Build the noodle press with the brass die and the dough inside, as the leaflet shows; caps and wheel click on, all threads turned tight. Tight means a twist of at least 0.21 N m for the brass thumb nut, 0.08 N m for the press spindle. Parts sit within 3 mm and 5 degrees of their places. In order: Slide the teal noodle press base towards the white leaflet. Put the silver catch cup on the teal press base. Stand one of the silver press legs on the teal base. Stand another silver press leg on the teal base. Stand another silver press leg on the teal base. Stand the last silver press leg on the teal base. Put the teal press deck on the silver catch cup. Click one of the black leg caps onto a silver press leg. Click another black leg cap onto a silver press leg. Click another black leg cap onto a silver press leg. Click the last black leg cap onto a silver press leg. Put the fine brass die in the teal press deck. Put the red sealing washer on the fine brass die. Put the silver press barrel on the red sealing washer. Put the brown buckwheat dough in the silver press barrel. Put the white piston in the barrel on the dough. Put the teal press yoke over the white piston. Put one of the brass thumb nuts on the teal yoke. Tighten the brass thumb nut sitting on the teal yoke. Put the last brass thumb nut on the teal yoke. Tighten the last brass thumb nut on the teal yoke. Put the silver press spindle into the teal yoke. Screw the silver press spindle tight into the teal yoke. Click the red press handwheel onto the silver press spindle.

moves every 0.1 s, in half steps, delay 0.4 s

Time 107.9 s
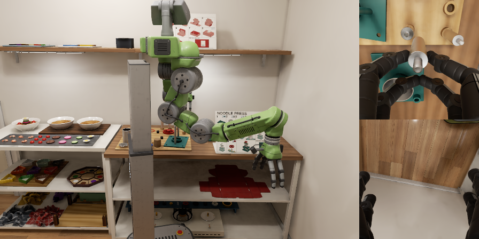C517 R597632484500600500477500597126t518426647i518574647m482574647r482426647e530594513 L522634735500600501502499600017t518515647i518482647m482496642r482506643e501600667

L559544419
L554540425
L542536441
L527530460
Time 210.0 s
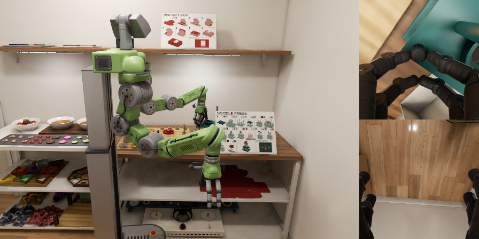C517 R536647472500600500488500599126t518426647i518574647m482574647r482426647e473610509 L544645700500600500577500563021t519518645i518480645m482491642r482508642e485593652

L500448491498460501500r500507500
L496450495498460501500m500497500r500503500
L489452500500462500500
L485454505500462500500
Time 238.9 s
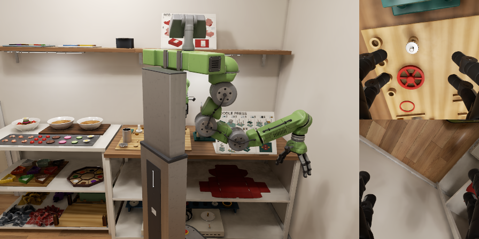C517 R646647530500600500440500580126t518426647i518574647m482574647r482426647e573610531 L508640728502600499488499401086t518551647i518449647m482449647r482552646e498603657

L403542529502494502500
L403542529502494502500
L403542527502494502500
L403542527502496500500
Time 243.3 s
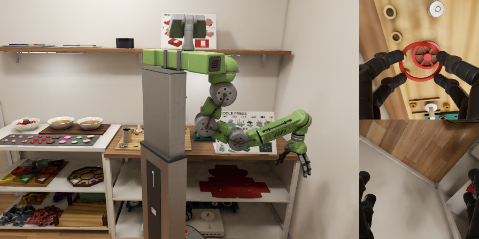C517 R646647530500600500440500580126t518426647i518574647m482574647r482426647e573610531 L501633741499600501482500402042t518530646i518472647m482474646r482530647e498596669

L598438486500510500500
L598438484500510498500
L596442481500510498500
L593456477500512498500
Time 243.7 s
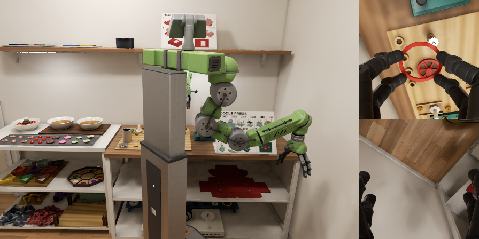C517 R646647530500600500440500580126t518426647i518574647m482574647r482426647e573610531 L522621740500600500476500403042t518530646i518472647m482474646r482530647e508584669

L589472471500514500500
L582490464500514500500
L571504457500514498500
Re502502500 L551524453500514498500e515504465
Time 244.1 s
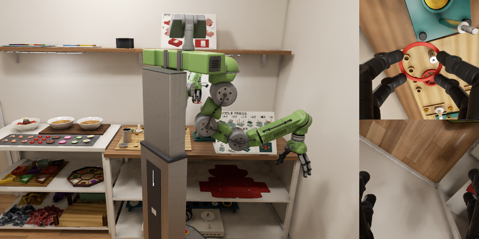C517 R646647530500600500440500580126t518426647i518574647m482574647r482426647e573610531 L540610737500600500470500405042t518530646i518472647m482474646r482530647e515575670

L529544453500512498500
L512570463500508498500
L500592476500504500500e494568477
L498606482500504500500e492568479
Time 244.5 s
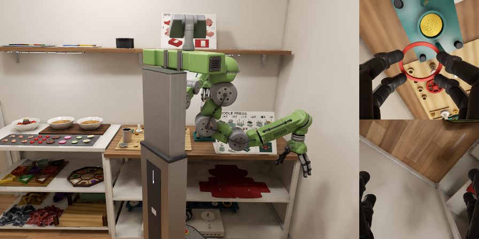C517 R646647530500600500440500580126t518426647i518574647m482574647r482426647e573610531 L559608729500600500459500409042t518530646i518472647m482474646r482530647e524572665

L498608484
L495592485500502500500
L495568489500502500500
L497538494
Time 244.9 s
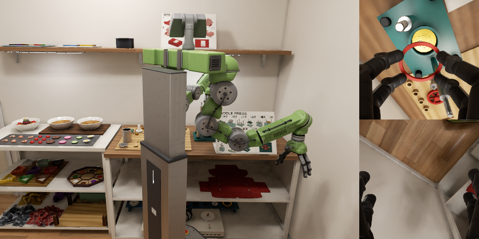C517 R646647530500600500440500580126t518426647i518574647m482574647r482426647e573610531 L562624722500600500454500411042t518530646i518472647m482474646r482530647e523584658

hold
L498498498
hold
hold
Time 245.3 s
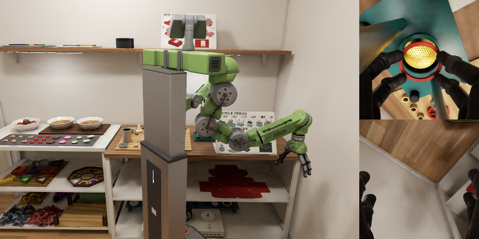C517 R646647530500600500440500580126t518426647i518574647m482574647r482426647e573610531 L562640720500600500453500412042t518530646i518472647m482474646r482530647e522594656

L496500504498500498500
L495504506496500496500
L496508504
L496510500500500498500
L498512498
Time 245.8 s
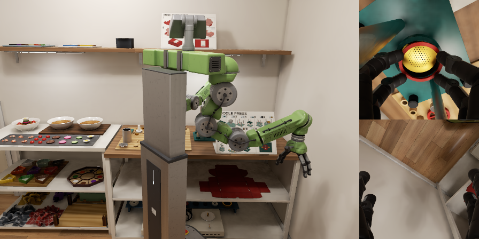C517 R646647530500600500440500580126t518426647i518574647m482574647r482426647e573610531 L562642720500600500453500412042t518530646i518472647m482474646r482530647e521595656

L498510498
hold
L498500500
hold
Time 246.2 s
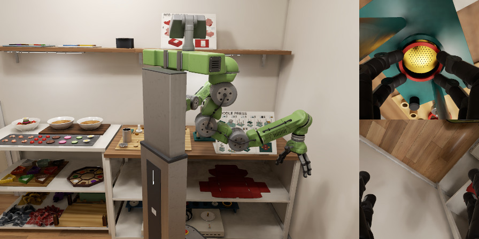C517 R646647530500600500440500580126t518426647i518574647m482574647r482426647e573610531 L561644721502600499453500412042t518530646i518472647m482474646r482530647e521596656

hold
Lt500495499i500511497m500509498r500488497
Lt500506501i500497500m500495501r500501500
Lt500518501i500482501m500479501r500516501
Lt500522500i500476500m500474500r500522500
Lm500472499r500524499
Lm500485499
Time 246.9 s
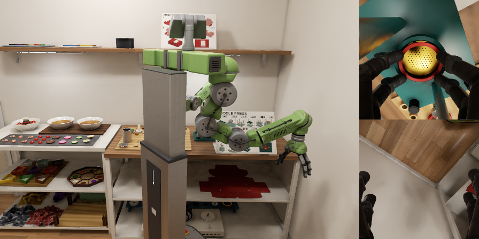C517 R646647530500600500440500580126t518426647i518574647m482574647r482426647e573610531 L561645721502600499453500412042t518530646i518471647m482474646r482530647e521597656

Lm500495499r500505499
Lm500501500r500499500
hold
hold
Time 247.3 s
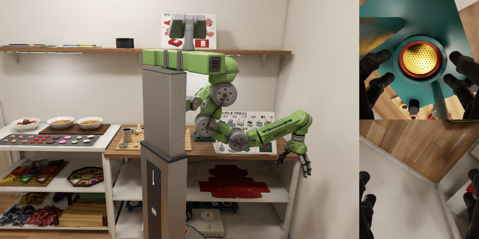C517 R646647530500600500440500580126t518426647i518574647m482574647r482426647e573610531 L561645721502600499453500412085t518551646i518450647m482449647r482551647e521597656

L498486498
L498462498
L496438498
L494420497
L480422494
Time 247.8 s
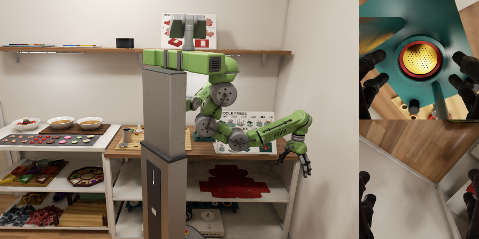C517 R646647530500600500440500580126t518426647i518574647m482574647r482426647e573610531 L561645721502600499453500412088t518552646i518448647m482447646r482552646e521596656

L465434492
Re502502500 L444458492e473464485
L426480493500498502500
L412498495
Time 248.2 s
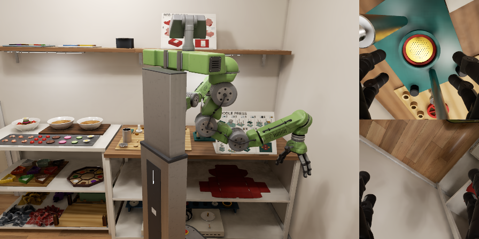C517 R646647530500600500440500580126t518426647i518574647m482574647r482426647e573610531 L560632720502600499452500412088t518552646i518448647m482447646r482552646e521591657

L400512498
L397520506500500502500
L397530510
L398534512500498502500
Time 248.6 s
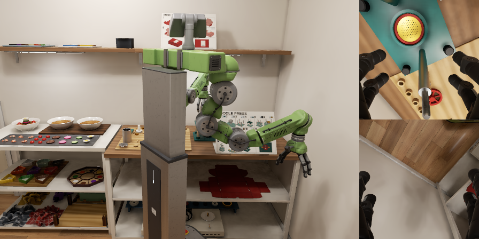C517 R646647530500600500440500580126t518426647i518574647m482574647r482426647e573610531 L545625719502600499453500412088t518552646i518448647m482447646r482552646e513585653

L400536514
L400536518502498502500
L400536518
L400534518
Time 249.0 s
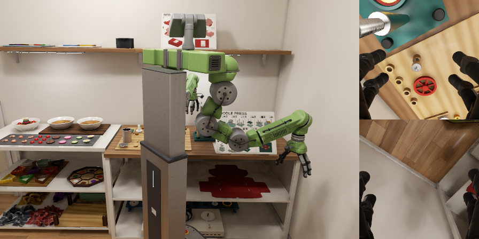C517 R646647530500600500440500580126t518426647i518574647m482574647r482426647e573610531 L524630721501600499454500411088t518552646i518448647m482447646r482552646e504589650

L400534518500498502500
L400534518
L402534516
L412530513
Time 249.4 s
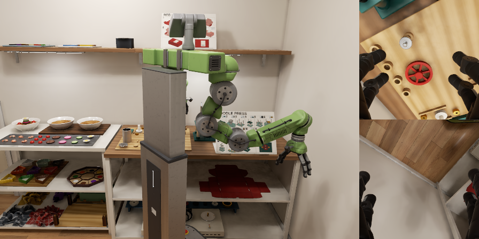C517 R646647530500600500440500580126t518426647i518574647m482574647r482426647e573610531 L506637724501600500454500411088t518552646i518448647m482447646r482552646e498592650

L431524507
L453514503502498502500
L480504500
hold
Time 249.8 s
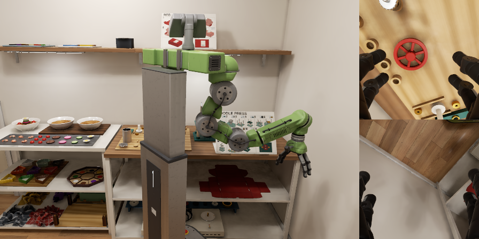C517 R646647530500600500440500580126t518426647i518574647m482574647r482426647e573610531 L483646729501600499455500411088t518552646i518448647m482447646r482552646e489596654

hold
L500498498
B496498497
B485492489
